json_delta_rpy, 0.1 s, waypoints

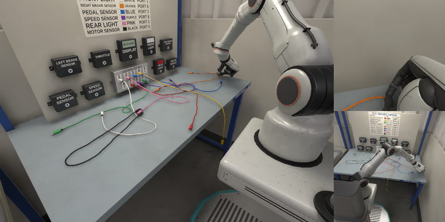R 545 -646 19, 40 -25 -88, -52 -85 1, 0, tips 24 55 156, 27 72 157, 9 64 89, -14 62 79, -31 59 72. Base. Camera 85 503 422, 57 -64 -52, -76 -65 -2

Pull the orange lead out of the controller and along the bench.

{"arm": {"position": {"x": -5.5, "y": -2.2, "z": 0.9}, "rotation": {"roll": 0.1, "pitch": 0.0, "yaw": 0.0}, "grip": 0.01, "thumb": {"thumb_x": 1.2, "thumb_y": 12.2, "thumb_z": -6.1}, "index": {"index_x": 2.2, "index_y": -10.4, "index_z": -6.8}, "middle": {"middle_x": -0.1, "middle_y": 0.1, "middle_z": -0.6}, "ring": {"ring_x": -0.4, "ring_y": -0.2, "ring_z": -0.7}, "little": {"little_x": 1.1, "little_y": -0.5, "little_z": 0.4}}, "base": {"forward": 0.3, "left": 0.0, "turn_left": 0.0}}
